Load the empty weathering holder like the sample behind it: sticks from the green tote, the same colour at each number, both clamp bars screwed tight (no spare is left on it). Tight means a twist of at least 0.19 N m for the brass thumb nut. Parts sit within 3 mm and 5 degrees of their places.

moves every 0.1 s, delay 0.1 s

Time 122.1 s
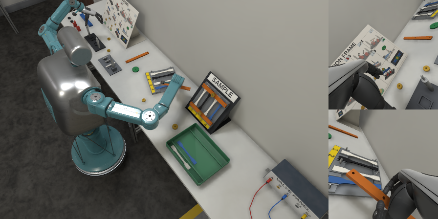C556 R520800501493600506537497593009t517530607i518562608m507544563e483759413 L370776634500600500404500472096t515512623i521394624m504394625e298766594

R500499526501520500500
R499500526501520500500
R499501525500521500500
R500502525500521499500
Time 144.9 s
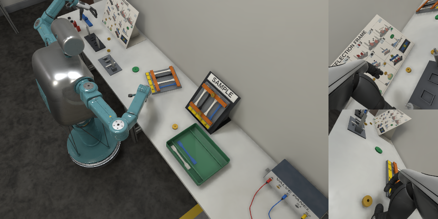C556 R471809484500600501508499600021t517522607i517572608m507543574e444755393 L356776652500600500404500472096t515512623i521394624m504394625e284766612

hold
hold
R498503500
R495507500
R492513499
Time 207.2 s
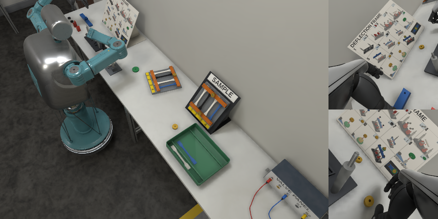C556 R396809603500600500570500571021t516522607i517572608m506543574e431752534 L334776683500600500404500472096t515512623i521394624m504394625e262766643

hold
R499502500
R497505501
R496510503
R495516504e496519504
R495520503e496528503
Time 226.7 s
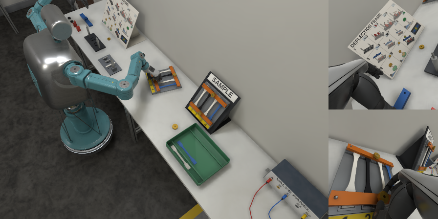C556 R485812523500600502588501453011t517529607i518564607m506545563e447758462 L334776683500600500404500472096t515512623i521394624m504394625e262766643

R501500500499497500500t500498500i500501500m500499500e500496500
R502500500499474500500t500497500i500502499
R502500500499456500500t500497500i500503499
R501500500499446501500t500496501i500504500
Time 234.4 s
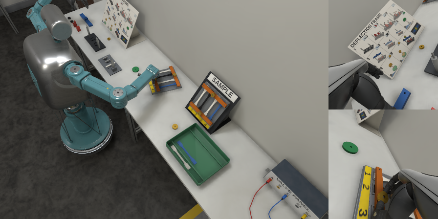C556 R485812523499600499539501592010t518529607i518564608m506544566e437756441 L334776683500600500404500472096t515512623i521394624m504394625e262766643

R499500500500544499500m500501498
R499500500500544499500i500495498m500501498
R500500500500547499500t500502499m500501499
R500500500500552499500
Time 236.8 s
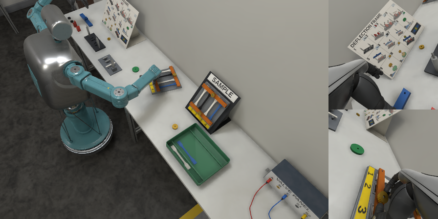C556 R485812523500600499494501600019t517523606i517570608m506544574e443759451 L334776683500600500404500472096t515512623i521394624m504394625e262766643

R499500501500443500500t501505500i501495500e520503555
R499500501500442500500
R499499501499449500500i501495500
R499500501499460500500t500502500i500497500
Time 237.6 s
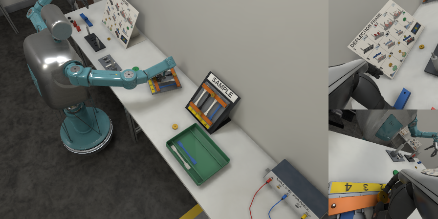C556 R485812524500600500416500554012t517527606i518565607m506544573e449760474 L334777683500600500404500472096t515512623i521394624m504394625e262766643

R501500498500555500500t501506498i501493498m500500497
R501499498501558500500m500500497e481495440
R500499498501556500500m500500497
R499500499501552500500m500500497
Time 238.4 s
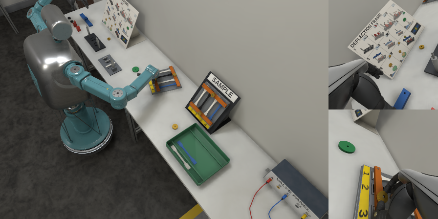C556 R486812523499600499537502593010t517529606i518564607m506544566e438757442 L334776683500600500404500472096t515512623i521394624m504394625e262766643

R498500500501544499500i501495498m500501498
R499500501500545499500
R499500501500549499500m500501499
R499499501500554499500
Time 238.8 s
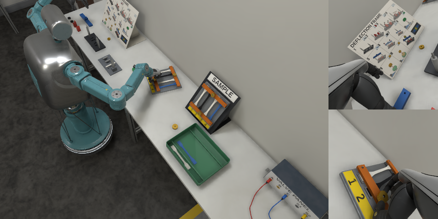C556 R485812522498600500589502546010t517529606i518564608m506545563e439757444 L334776683500600500404500472096t515512623i521394624m504394625e262766643

R499499502500557499500
R499499502499556499500e521500547
R500499502499547499500
R500499502499535498500
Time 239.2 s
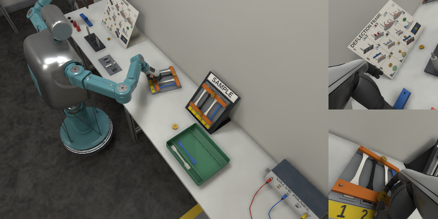C556 R484812522498600501595502470011t517529606i518564608m506545563e446758459 L334776683500600500404500472096t515512623i521394624m504394625e262766643

R501499502499520499500t502503498
hold
R501499501
hold
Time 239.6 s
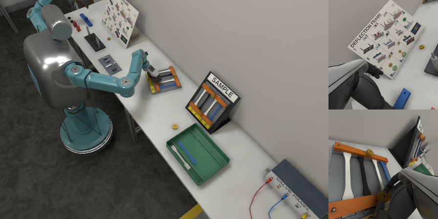C556 R484812522499600500585501448011t517529606i518564608m506545563e448759464 L334776683500600500404500472096t515512623i521394624m504394625e262766643

hold
R501499501500503499500t500502499i500497499
R501499502500504499500t500501500i500499500
R502499502500493500500t500499500i500501500e499496495
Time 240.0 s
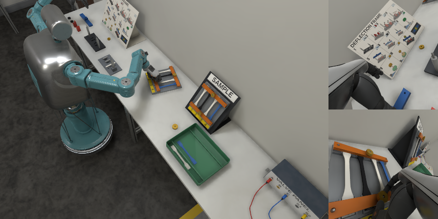C556 R484812522500600500584500446011t517529606i517565608m506545563e448759465 L334776683500600500404500472096t515512623i521394624m504394625e262766643

R502500501500478500500t500498500i500501500
R502500500501461500500t500497500i500502500
R502500500501449500500t500497500i500503500
R501499500500443500500t500496500i500504500
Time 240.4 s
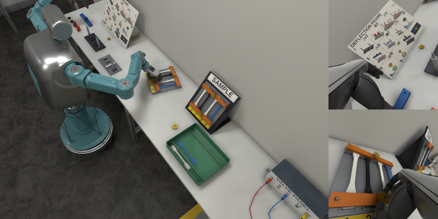C556 R485812523499600500598501482015t517526607i517567608m506545563e444758453 L334776683500600500404500472096t515512623i521394624m504394625e262766643

R500500500500442500500t500496500e480495462
R500500500501447500500t500498500m500499503
R501499500501452500500t499500500m500499506
R501500501501455500500t500501500
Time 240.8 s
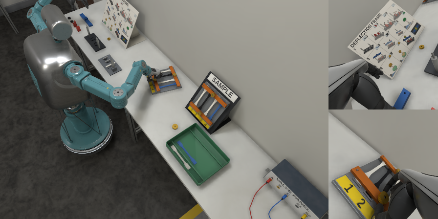C556 R485812523499600499582502557020t517522607i517570608m506544564e437756441 L334776683500600500404500472096t515512623i521394624m504394625e262766643

R501500501501456500500m500500506
R501500500501457500500m500500506
R501499501501456500500
R500500501500454500500
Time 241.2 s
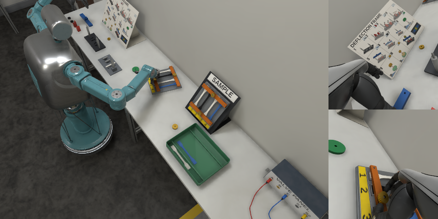C556 R485812523499600499533501594019t517523607i517570608m506544572e439757443 L334776683500600500404500472096t515512623i521394624m504394625e262766643

R500500502500452500500
R499500502500448500500e520503541
R499500502500444500500t500504500i500496500
R499499501500442500500t500505500i500495500
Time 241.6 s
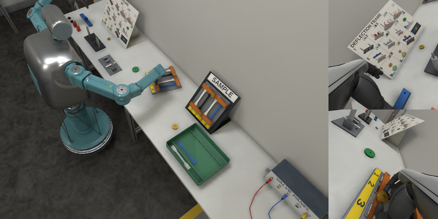C556 R485812523500600499463501593019t517523607i517570608m506544574e446759459 L334776683500600500404500472096t515512623i521394624m504394625e262766643

R499500501500445500500i500495500
R499500501499455500500i500496500
R499500500498472500500t500498499i500499499
R500500499498498500500t500500499i501497498m500500499e500496504
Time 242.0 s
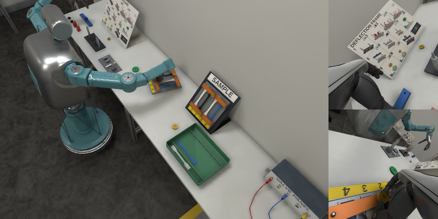C556 R485812524500600501412500547012t517527607i517565608m506544574e450760479 L334777683500600500404500472096t515512623i521394624m504394625e262766643

R501500499499522499500t500504498i501495497m500500497e498497474
R501500498499541499500i501494497
R501500498499553500500t501505498i501493498m500500497
R501500498500558500500t501505498m500500497e482496439
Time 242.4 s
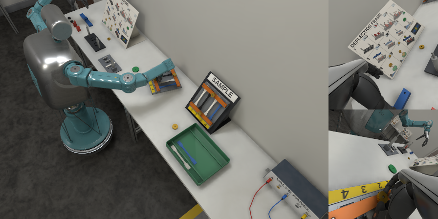C556 R485812524500600499434501575011t517528606i518564607m506544571e447760463 L334776683500600500404500472096t515512623i521394624m504394625e262766643

R500500498501558500500m500500497
R500500499501553500500m500500497
R500500499501549500500m500500497
R499500499501546499500
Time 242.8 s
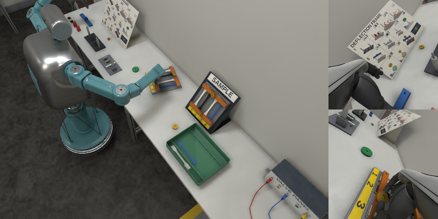C556 R486812523499600498507502600011t517529606i518564608m506544567e440757445 L334776683500600500404500472096t515512623i521394624m504394625e262766643

R499500499501544499500m500500497
R499500500500543500500t500503499i501494498m500500497
R499500500500544500500
R499500500500544499500m500501498
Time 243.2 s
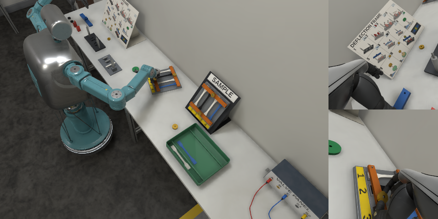C556 R485812523498600499565502576010t517529606i518564608m507544564e437756441 L334776683500600500404500472096t515512623i521394624m504394625e262766643

R499500501500547499500m500501499
R499500501500553499500t501502499i501495498
R499500501500557499500
R499500501500558499500e521501544
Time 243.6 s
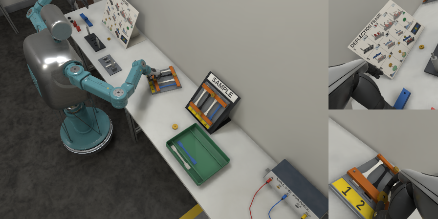C556 R485812522498600501599501514011t517529607i518564608m507545562e442758450 L334776683500600500404500472096t515512623i521394624m504394625e262766643

R499500501499553499500t500501499i500497499
R500499501498542499500t500501500i500499500
R500500501499523500500t500499500i500501500e507499523
R501500501499497500500t500498500i500502500
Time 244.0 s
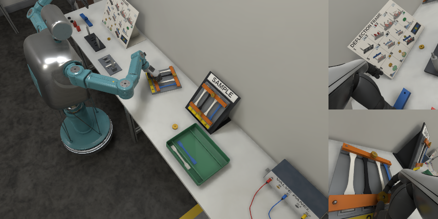C556 R485812523500600501586501450012t516528607i518565608m507545562e448758464 L334776683500600500404500472096t515512623i521394624m504394625e262766643

R501500500499473500500t500497500i500502499
R501500500500456500500t500497501i500503500
R501500500500446500500t500495501i500504500
R501500500500442500500t500498499i499503500m500499504
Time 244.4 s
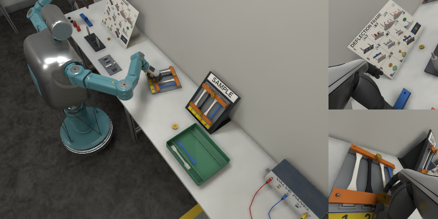C556 R485812523499600501599501490017t516525607i518568608m507545562e443758451 L334776683500600500404500472096t515512623i521394624m504394625e262766643

R500500500500444500500m500498507e481496466
R500500500501449500500m500499508
R501499500501453500500m500500507
R501500500501455500500m500500505
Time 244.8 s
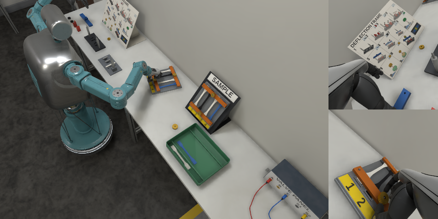C556 R485812523499600499579501562018t516523606i517570608m507543570e437757441 L334776683500600500404500472096t515512623i521394624m504394625e262766643

R502499501501456500500
R501500501500457500500
R501499501500456500500
R500500501500454500500m500500501
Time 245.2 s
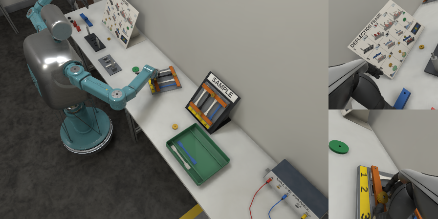C556 R485812523500600499527501596018t516523606i517570608m506543574e439758444 L334776683500600500404500472096t515512623i521394624m504394625e262766643

R500500502501450500500e518503534
R499500502500446500500i500499500
R499499502500443500500t501505500i501495500
R499500501500442500500
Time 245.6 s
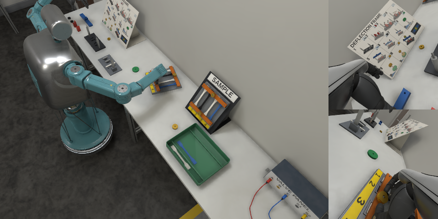C556 R485812523500600499465501594018t516523606i517570608m506543574e445759455 L334776683500600500404500472096t515512623i521394624m504394625e262766643

R499500500499449500500i501495500
R499500500499460500500i500497500
R499500500498475500500t500499500i500498499
R499500500498489500500t499501499i500497498m500500497
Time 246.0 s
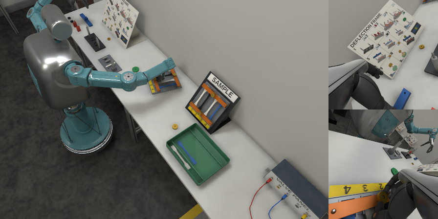C556 R485812524500600501410499543012t518527607i518565608m506543574e450760481 L334776683500600500404500472096t515512623i521394624m504394625e262766643

Rt500504498i501495497
Rt500505498m500500497
Rt500506498i501494498m500500497
Rm500500497
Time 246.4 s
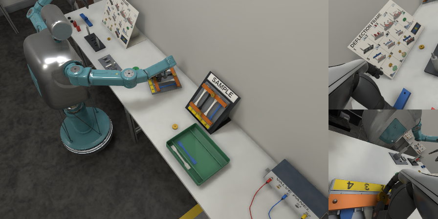C556 R485812524500600500408500539011t517528606i518564607m507543572e450760482 L334776683500600500404500472096t515512623i521394624m504394625e262766643

Rt500506498m500500497
R501500499m500500497
R501501499m500500497
hold
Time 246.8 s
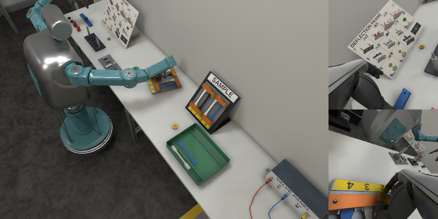C556 R485812524500600499408500539010t517528607i518564607m507543567e450760482 L334776683500600500404500472096t515512623i521394624m504394625e262766643

Rm500500497
hold
hold
R500501500500511499500t500504498m500501498e500497484
R501501499500524499500i501494498
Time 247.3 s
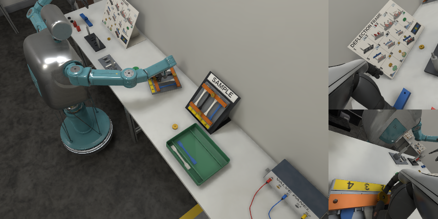C556 R485812524500600499408500540010t517529606i518564607m507543564e450760480 L334776683500600500404500472096t515512623i521394624m504394625e262766643

R501501499500540500500m500501499
R501501499500551500500
R501501498501556500500e483497438
R501501498501557500500
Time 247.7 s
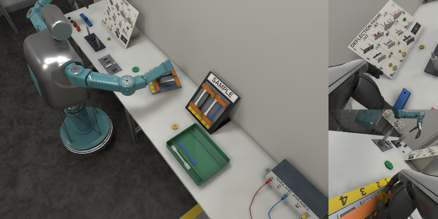C556 R485812524500600498447502585011t517529606i518564607m507545563e446759458 L334776683500600500404500472096t515512623i521394624m504394625e262766643

R500501499501554500500
R500500499501551500500
R500501499501547500500
R500501499501544500500
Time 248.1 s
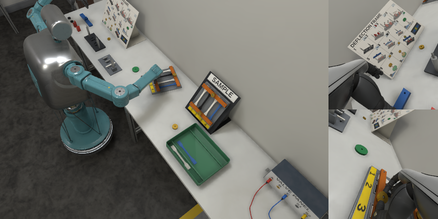C556 R485812523500600498511502599011t517529606i518565608m507545563e440758446 L334776683500600500404500472096t515512623i521394624m504394625e262766643

R499501499501543500500
R499501499500543500500
R499501500500543500500
R499500500500546500500
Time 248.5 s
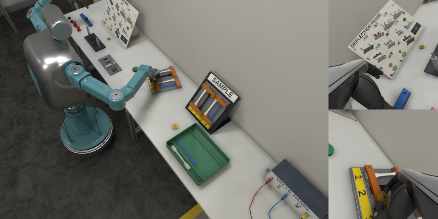C556 R485812523499600499573501568011t517529606i518565608m507545563e437757441 L334776683500600500404500472096t515512623i521394624m504394625e262766643

R500500500500551500500
R500500500500556500500
R500500500500558499500e520503540
R499500501500553499500e519498544
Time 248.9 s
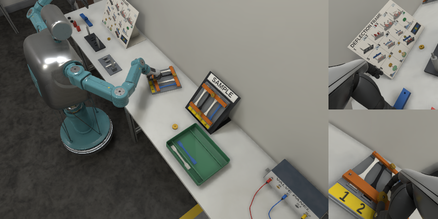C556 R485812522499600501600501500011t515529606i518564608m507545563e443758452 L334776683500600500404500472096t515512623i521394624m504394625e262766643

R500500502499543500500t504504498
R500500501499530500500i500495499
R500500501499515500500
R501500500500498500500t505503498
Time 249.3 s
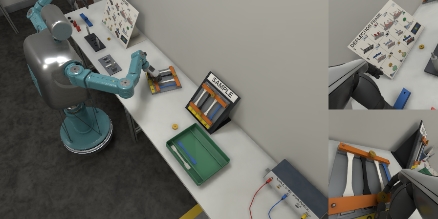C556 R484812522501600501586500449011t514529607i518564608m507545563e448758463 L334776683500600500404500472096t515512623i521394624m504394625e262766643

hold
hold
hold
hold
R501500500500500500500i500497499
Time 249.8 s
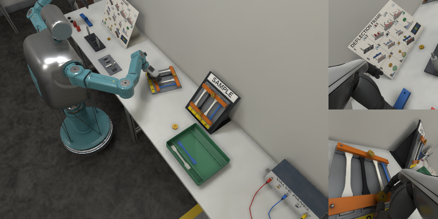C556 R484812522501600501588500453011t516528607i518563608m507545563e447758462 L334776683500600500404500472096t515512623i521394624m504394625e262766643

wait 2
R501500501
Rt502503499
Rt501501499i500498499
Rt500499500i500501500
hold
Rt500498500i500502500
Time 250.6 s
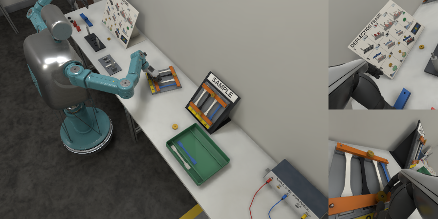C556 R485812522502600501588499453012t516527607i517565608m507545563e447758462 L334776683500600500404500472096t515512623i521394624m504394625e262766643

Rt500497500i499502500
Rt500496501i499504500
Rt500492501i499507500m500499505
Rt500496499i499506499m500499506
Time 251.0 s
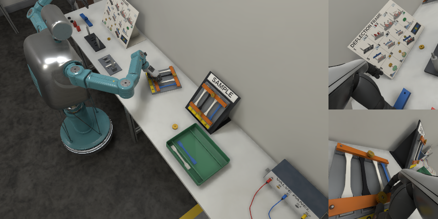C556 R485812522501600501588499453019t516523608i517569608m507544564e447758462 L334776683500600500404500472096t515512623i521394624m504394625e262766643

Rm500500506
Rt501501499m500500506
R500500501m500500505
R500500503500500501500m500500504
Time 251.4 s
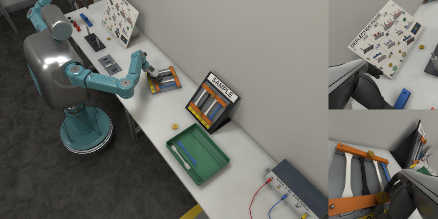C556 R485812522501600501588500453022t516521607i517573608m507544572e447758462 L334776683500600500404500472096t515512623i521394624m504394625e262766643

R501500504
R501500503
R501500502500494500500
R500500501500485500500
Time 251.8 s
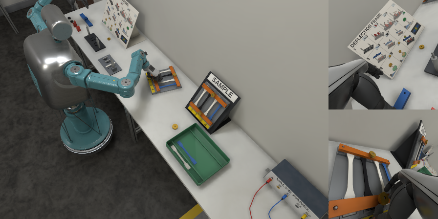C556 R485812524500600501590500455022t517521607i517573608m507544574e447758463 L334776683500600500404500472096t515512623i521394624m504394625e262766643

R500500499500472500500
R500500499500460500500
R501500499500453500500
R501500500501451500500
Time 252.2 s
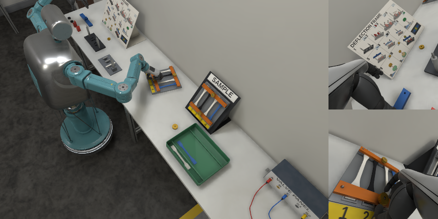C556 R485812523499600500600501506022t517521607i517573608m507544574e443758450 L334776683500600500404500472096t515512623i521394624m504394625e262766643

R500500500501451500500
R500500500501451500500e487496479
R501500500501452500500
R501499500501455500500
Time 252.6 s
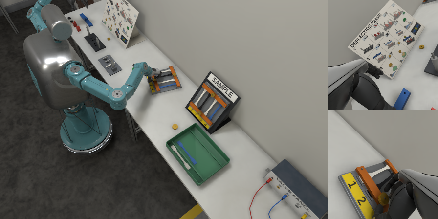C556 R485812523499600500572501569022t517521607i517573608m507544574e437757441 L334776683500600500404500472096t515512623i521394624m504394625e262766643

R501499500501460500500
R501499501501467500500
R501500501501476500500
R500500500500487500500
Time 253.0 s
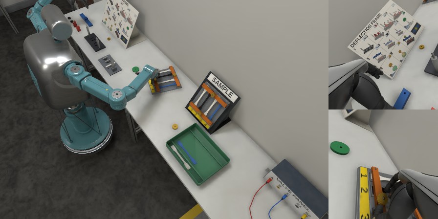C556 R485812524499600501532500595022t517521607i517573608m507544574e438758442 L334776683500600500404500472096t515512623i521394624m504394625e262766643

R500500500
hold
hold
Rt500502500i500498500
Rt501508500i501493500
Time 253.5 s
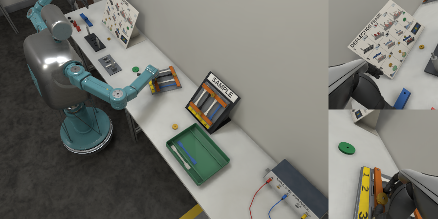C556 R485812524499600500529500596022t517521607i517572608m507544574e438758443 L334776683500600500404500472096t515512623i521394624m504394625e262766643

Rt501512500i501488500
Ri501490500
Rt500499500i501495500
Rt499497499i500498499
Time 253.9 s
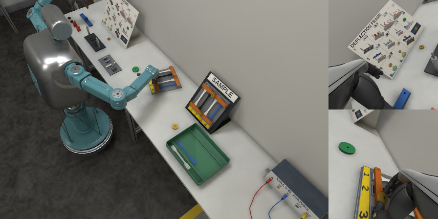C556 R485812523499600500529500596011t517527608i518564609m507544574e438758443 L334776683500600500404500472096t515512623i521394624m504394625e262766643

Rt500505496i502492495m500500498
Rt501514494i503487492m500500497
Rt502517493i503485491m500500497
Rt502517492i503482490m500500497
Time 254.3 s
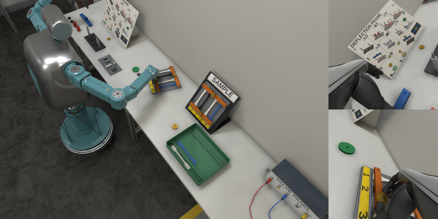C556 R485812523499600500529500596011t517527607i519563608m507544571e438758443 L334776683500600500404500472096t515512623i521394624m504394625e262766643

Rt502518491i503481490m500500497
Rm500500497
Rm500500497
hold
